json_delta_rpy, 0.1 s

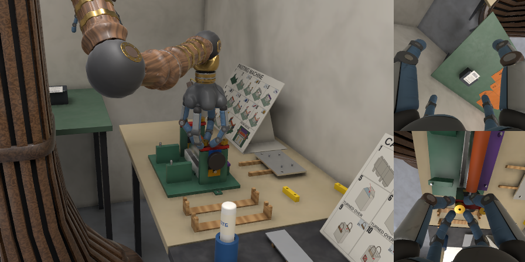R 421 -292 159, 0 -2 -100, 77 -63 1, 36, tips 0 -28 179, 28 0 179, 0 28 179, -28 0 179. L 204 660 383, 0 0 -100, 0 -100 0, 195, tips 0 110 179, 110 0 179, 0 -110 179, -110 0 179. Base. Camera 51 -1338 605, 30 89 -35, 95 -31 2

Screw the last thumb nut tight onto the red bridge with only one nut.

{"right": {"rotation": {"roll": 0.1, "pitch": 0.1, "yaw": 11.7}}}
